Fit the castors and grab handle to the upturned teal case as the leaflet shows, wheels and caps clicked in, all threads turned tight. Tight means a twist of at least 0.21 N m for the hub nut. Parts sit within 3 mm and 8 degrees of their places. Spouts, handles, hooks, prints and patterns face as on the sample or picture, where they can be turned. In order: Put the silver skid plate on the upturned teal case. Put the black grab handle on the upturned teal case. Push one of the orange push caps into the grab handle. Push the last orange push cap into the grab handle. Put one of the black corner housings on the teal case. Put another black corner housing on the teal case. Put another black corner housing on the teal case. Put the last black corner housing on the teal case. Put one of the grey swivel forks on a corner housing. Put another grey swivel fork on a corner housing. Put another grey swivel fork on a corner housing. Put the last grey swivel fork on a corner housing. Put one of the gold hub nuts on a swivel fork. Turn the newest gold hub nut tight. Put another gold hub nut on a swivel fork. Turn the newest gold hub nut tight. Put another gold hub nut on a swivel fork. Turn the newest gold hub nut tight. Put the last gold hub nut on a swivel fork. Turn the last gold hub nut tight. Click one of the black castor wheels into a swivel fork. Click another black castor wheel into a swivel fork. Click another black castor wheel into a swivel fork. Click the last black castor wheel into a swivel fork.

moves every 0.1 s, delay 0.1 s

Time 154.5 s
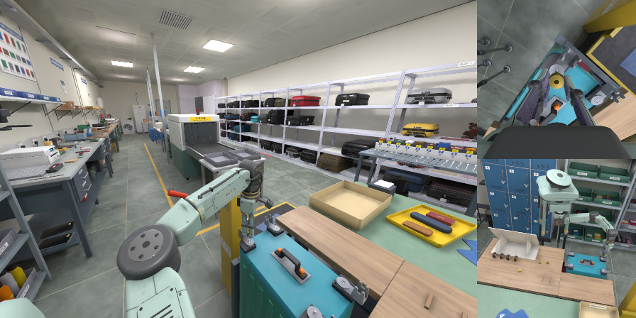C517 R511614383500600500535500594025e458571312 E537517

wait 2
R500510500
R500518500
R500519500
R500512500
R500509500
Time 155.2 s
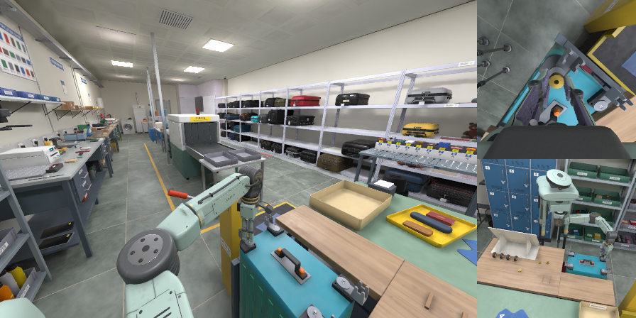C517 R511620383500600500535500594025e457574312 E537517

R500507500
R500504500
hold
hold
R500502500500517500500e499499499
R500502500500534500500
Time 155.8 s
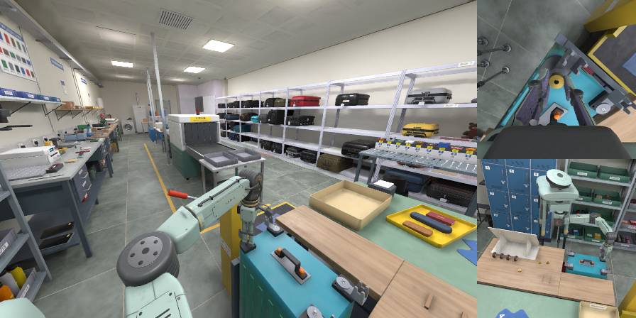C517 R511623383500600500535500593025e456576312 E537517

R500502500500542500500
R500502500500542500500e500505501
R500502500500543500500
R500502500500541500510
R500502500500526500507
